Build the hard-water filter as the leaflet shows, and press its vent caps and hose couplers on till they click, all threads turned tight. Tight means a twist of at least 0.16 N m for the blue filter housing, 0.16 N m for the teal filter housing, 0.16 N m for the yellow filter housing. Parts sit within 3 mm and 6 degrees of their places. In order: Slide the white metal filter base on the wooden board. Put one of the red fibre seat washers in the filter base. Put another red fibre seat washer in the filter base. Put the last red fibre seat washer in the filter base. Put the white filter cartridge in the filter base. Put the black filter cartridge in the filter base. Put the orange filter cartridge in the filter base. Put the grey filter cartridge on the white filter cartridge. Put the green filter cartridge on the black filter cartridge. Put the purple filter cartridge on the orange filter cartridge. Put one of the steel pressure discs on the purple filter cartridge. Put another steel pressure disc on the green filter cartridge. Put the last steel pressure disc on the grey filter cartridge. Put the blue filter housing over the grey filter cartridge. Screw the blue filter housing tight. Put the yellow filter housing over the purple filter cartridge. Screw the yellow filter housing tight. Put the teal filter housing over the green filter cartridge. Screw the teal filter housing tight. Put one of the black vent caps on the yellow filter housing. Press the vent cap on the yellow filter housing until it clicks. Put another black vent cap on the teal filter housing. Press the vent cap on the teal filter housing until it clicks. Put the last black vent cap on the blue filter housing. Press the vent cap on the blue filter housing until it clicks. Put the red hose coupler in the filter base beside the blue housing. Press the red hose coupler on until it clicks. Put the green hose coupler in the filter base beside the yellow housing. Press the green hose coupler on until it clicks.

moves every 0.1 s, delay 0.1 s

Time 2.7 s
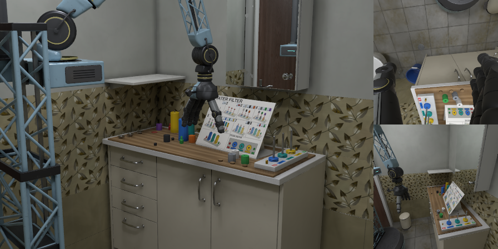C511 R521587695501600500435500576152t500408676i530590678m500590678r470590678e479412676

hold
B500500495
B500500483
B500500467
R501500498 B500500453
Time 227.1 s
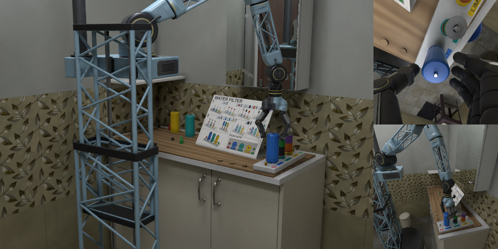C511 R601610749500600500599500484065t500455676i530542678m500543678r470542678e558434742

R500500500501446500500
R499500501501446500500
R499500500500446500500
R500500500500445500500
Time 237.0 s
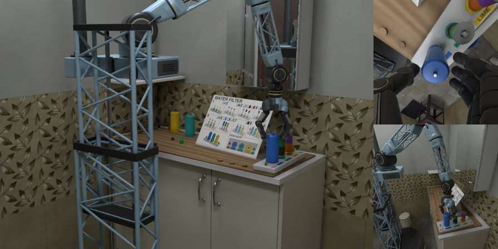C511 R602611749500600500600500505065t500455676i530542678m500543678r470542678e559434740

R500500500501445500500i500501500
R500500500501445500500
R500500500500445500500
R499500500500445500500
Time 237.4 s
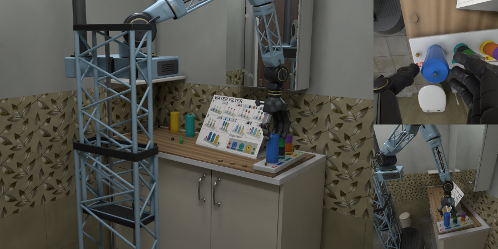C511 R602611749500600500565500576065t500455676i530542678m500543678r470542678e562435729

R499500501500445500500
R499500500501445500500
R500500500501451500500
R500500499500460500500
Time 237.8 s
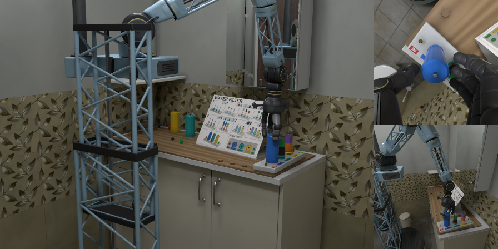C511 R601611749500600500489500599064t500455676i530542678m500543678r470542678e564436719

R500499500500474500500
R499500500500489500500
hold
hold
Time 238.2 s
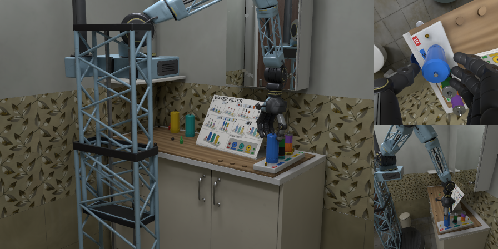C511 R601611749500600500458500591064t500455676i530542678m500543678r470542678e565438713

hold
Rt500504500i500497500m500496499r500496500
R500499499t500507500i500493500m500492499r500493500
Rt500510500i500490500m500490500r500490500
R501500499t500502500i500499500m500499500r500499500
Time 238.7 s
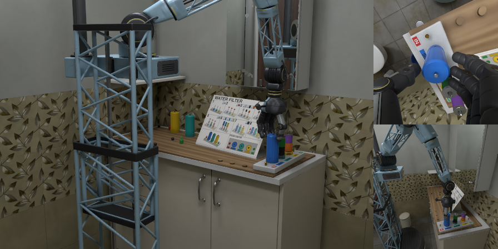C511 R601611749500600500459500591056t500459676i530538678m500538678r470538678e565438713

Rt500507499i500499500m500497500r500498500
Rt500514496i500495499m500492498r500495498
R500500499t500521494i500491498m500488498r500490498
R500500499500502500500m500488497r500492498
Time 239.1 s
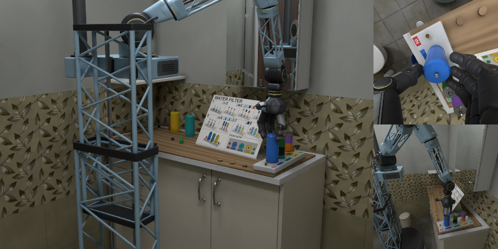C511 R602611748500600500459500591050t500465675i530533677m500538678r470532677e566438712

R500500500500513500500t500520494i500491498m500482496r500491498
R499500500500526500500t500520494i500493499m500479496r500493499
R498499501499539500500m500477496r500493499
R498499501499548500500t500520494
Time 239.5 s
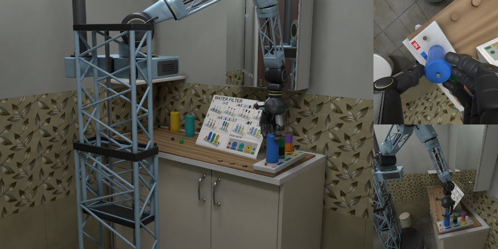C511 R602611748500600501484499599049t500467675i530525676m500540678r470525676e565437714

R498500501499552500500r500495499
R498500501499553500500
R498500501499553500500
R498500501499553501500
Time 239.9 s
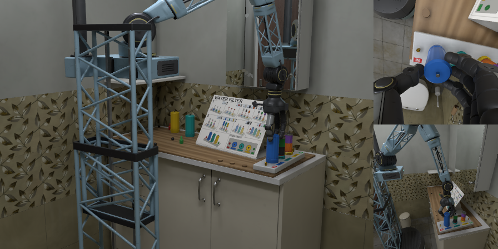C511 R601611748500600501556499583049t500467675i530525676m500539678r470525676e563435725

R498500501499552501500
R498500501499552500500
R499500501499552500500
R499500501499552501500
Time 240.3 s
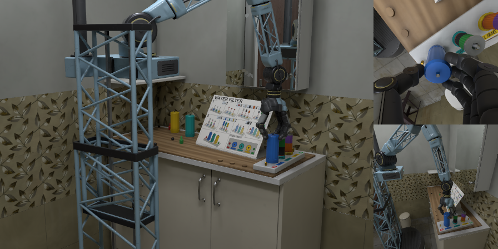C511 R600611749501600500598499519049t500467675i530525676m500539678r470525676e560434735

R499500501500552501500
R500500501500552501500
R500500501499552501500
R500500501499553501500
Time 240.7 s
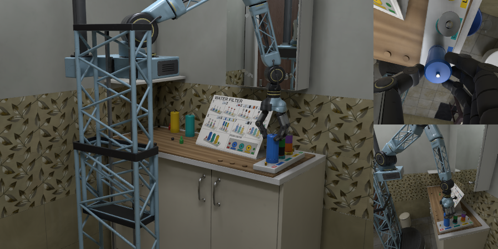C511 R601611750501600500584500445049t500467675i530525676m500539678r470525676e558434744

R500500501500553501500
R500500500500552501500
R500500500500552501500e493505521
R500500500500552500500
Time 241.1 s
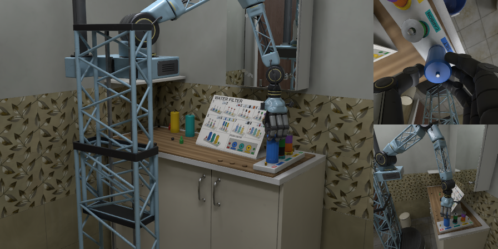C511 R601611750500600500521500402049t500467675i530525676m500539678r470525676e555436755

R500500500500552500500
R500500500500552500500
R500500499500552500500
R500500499500550500500
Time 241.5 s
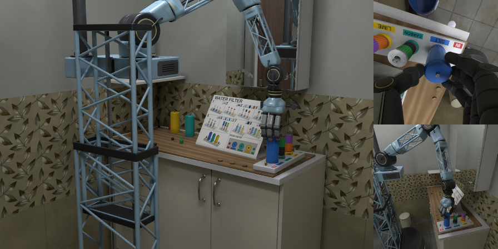C511 R602611750500600500447500415049t500467675i530525676m500539678r470524676e551439766

R499500500500538500500
R499500500500525500500
R499500501500518500500
R499500501500516500500
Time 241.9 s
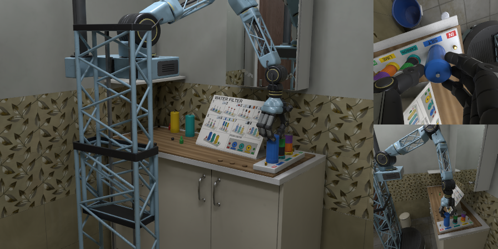C511 R602611750500600500412500453049t500467675i530525676m500539678r470524676e548443774

R498500501500516500500
R498500501501516500500
R499500500500516500500
R499500501500517500500
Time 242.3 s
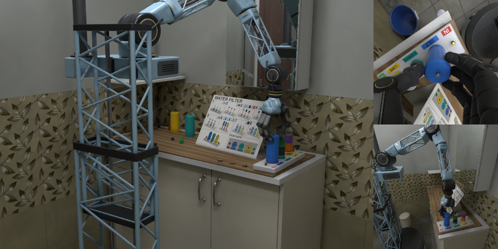C511 R602611750500600500403500475049t500467675i530525676m500539678r470524676e546445777

R498500501500517500500
R499500500500517500500
R499500500500517500500
R498500500500517500500
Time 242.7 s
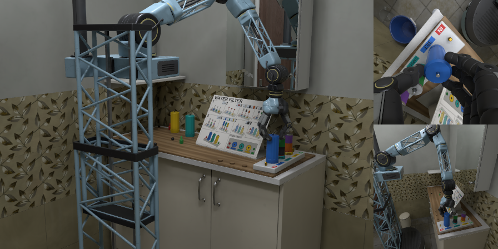C511 R602611749500600500400500500049t500467675i530525676m500539678r470524676e545447781

R499500500500513500500
R499500500500508500500
R498500501500506500500
R498500501500506500500
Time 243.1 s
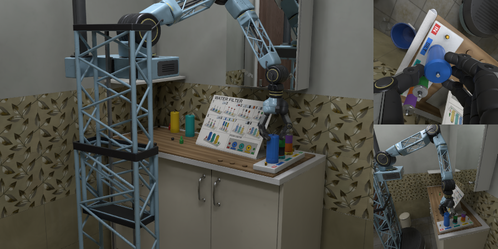C511 R602611749500600500401500517049t500467675i530525676m500539678r470524676e544448782

R500500500500500500500
hold
hold
hold
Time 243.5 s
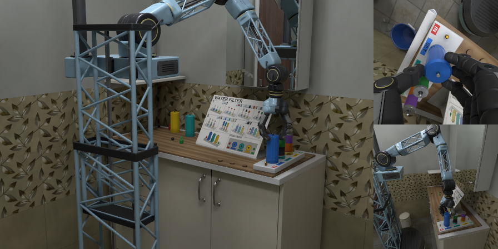C511 R602611749500600500402500517049t500467675i530525676m500539679r470524676e544448783

hold
Rt500519494m500478495r500497499
R499499500t500509498i500499500m500489499r500499500
Rt500499500i500501500m500500501r500501500
Rm500501500
R500499500i500501500r500501500
R500499500t500500499i500501500m500501500r500501500
Rt500499500i500502500m500501500r500502500
Rt500495500i500507500m500505499r500507500
Rt500490500i500516501m500507499r500518501
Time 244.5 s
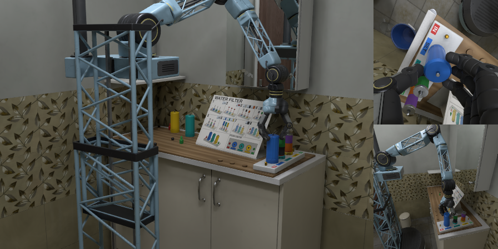C511 R602611749500600500402500518055t500464675i530527676m500542679r470526676e544448783

Ri500514501r500515501
Rt500494500i500509501m500502499r500510501
R500499500t500498501i500503501m500499500
R498494502500497500500t500498501i500502501m500499500r500502501
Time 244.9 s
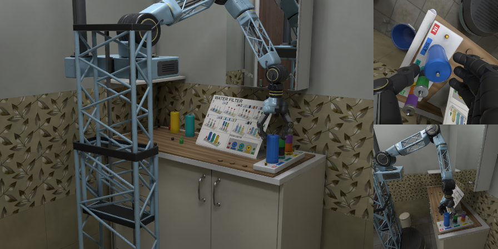C511 R602611749500600500402500518069t500456675i530542677m500548678r470542677e544448783

R495489506500493500500m500499500
R491489512501486500500i500501500m500498500
R487492518501479500500
R483496523501472500500m500497500
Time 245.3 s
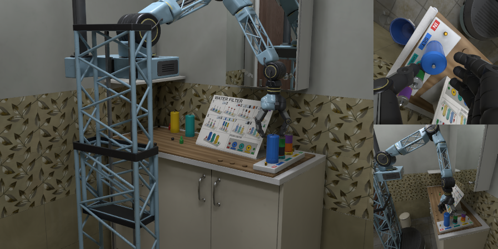C511 R600607753500600501400500503069t500454676i530543678m500546678r470543678e542444783

R480497527502467500500
R478497529502466501500
R478496529502466501500
R478497529502465501500
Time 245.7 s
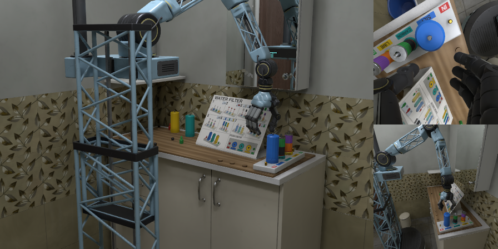C511 R591606764499600502410500457067t500454676i530543678m500544678r470543678e538437781

R479497529502465501500
R478498528501466502500
R479498529501466502500
R479498529501466502500
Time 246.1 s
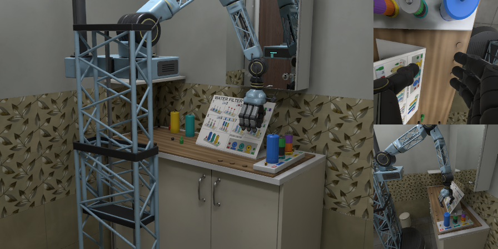C511 R582605776496600503443500418066t500454676i530543678m500544678r470543678e535432782

R479498529501466502500
R478498529501466502500
R478498529500466502500
R478497529500466502500
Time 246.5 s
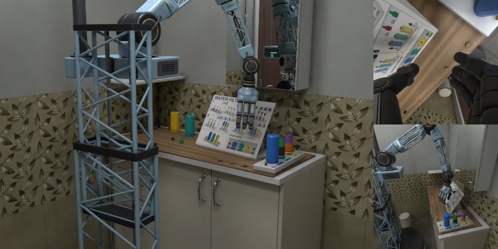C511 R573604789493600500490500400066t500454676i530543678m500544678r470543678e530430785

R478497530500466502500
R479498529500466502500
R479498529500466502500
R478498530499465502500
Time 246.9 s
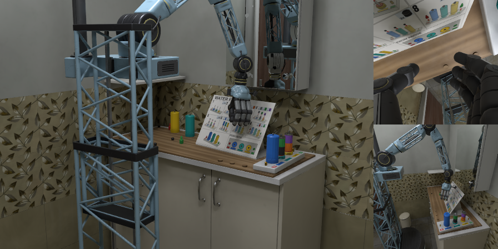C511 R563603801491599495540499408066t500454676i530543678m500544678r470543678e523430791

R478497530499465502500
R477498529499466501500
R478498529499466501500
R478498530499466501500
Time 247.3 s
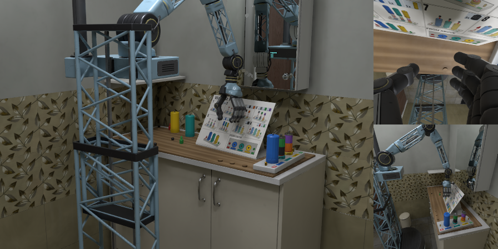C511 R554602814493599489580499440066t500454676i530543678m500544678r470543678e515430797

R478498530498466501500
R478498529498466501500
R477497529498466500500
R477497529499466500500
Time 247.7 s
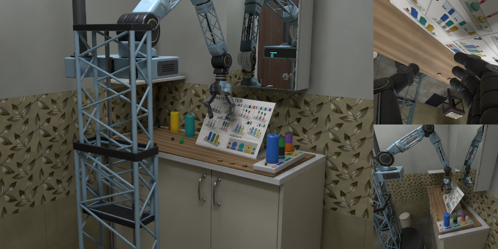C511 R545601826498599484599499487066t500454676i530543678m500544678r470543678e505430804

R477498530499466500500
R478498529498466500500
R478498529498465500500
R478498529499465499500
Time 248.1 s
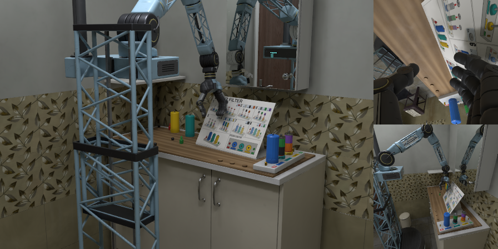C511 R535600839507598483593500537066t500454676i530543678m500544678r470543678e495430809

R478498529499466499500
R477497529499466499500
R477497528499466499500
R478498528499466498500
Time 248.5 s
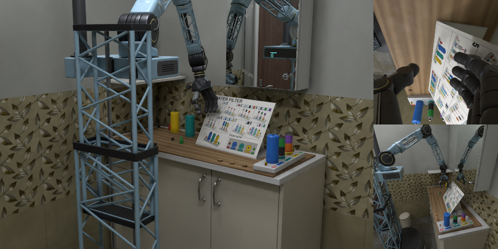C511 R526599851516598487562500578066t500454676i530543678m500544678r470543678e486431812

R478498529500466498500
R479499530500466499500
R482499530500466499500
R485501531500466499500
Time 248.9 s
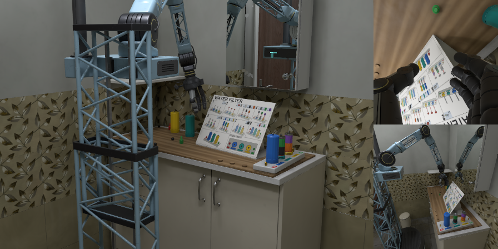C511 R517599864523597496516500599066t500454676i530543678m500544678r470543678e479431814

R485502533501465499500
R487503533501465498500
R487503533501466498500
R488502533501466499500
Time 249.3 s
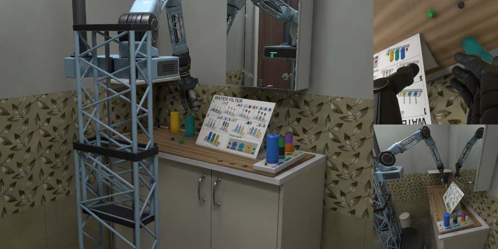C511 R511599878524597509465500594066t500454676i530543678m500544678r470543678e478433815

R488502534501466499500
R489503534502466499500
R488503533502465500500
R488502533502465500500e540516495
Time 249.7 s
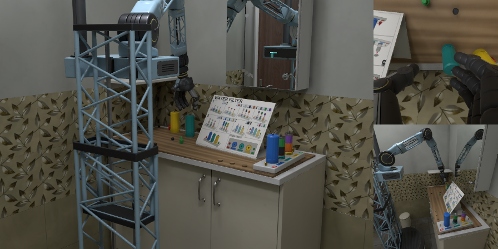C511 R505601893519596520424501565066t500454676i530543678m500544678r470543678e484437816

R489502534502466500500
R489503533502467501500
R489503533502467501500
R490503532503468501500
